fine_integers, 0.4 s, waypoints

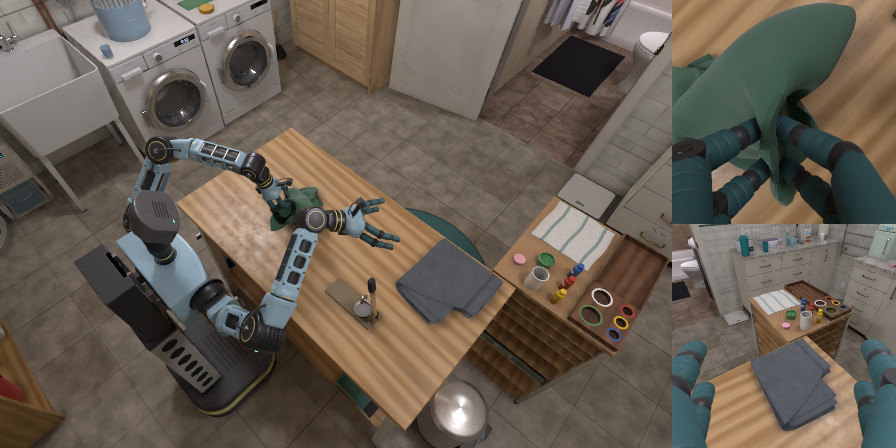R 524 -468 430, 78 -49 -38, -53 -85 1, 112, tips 19 -66 131, 19 66 131, -19 66 131, -19 -66 131. L 478 -56 175, 24 -26 -94, -74 -67 0, 1, tips 19 -2 129, 19 -19 129, -19 -14 132, -19 3 131. Base. Camera -21 -810 1334, 41 40 -82, 70 -71 1
52415,-46770,43036,22870,-6490,15336,11170,1858,-6590,13113,1857,6580,13117,-1857,6576,13119,-1857,-6574,13119,47808,-5614,17520,27071,-11955,4971,59,1908,-175,12904,1857,-1854,12878,-1857,-1416,13172,-1857,272,13081,0,0,0

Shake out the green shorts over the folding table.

52373,-46812,42942,22909,-6500,15333,11170,1858,-6583,13116,1857,6567,13122,-1857,6567,13122,-1857,-6567,13122,48435,-4339,26089,24863,-10644,9565,0,1887,-2200,11476,1857,1220,11316,-1857,2486,10591,-1857,-3022,10439,65,23,-10
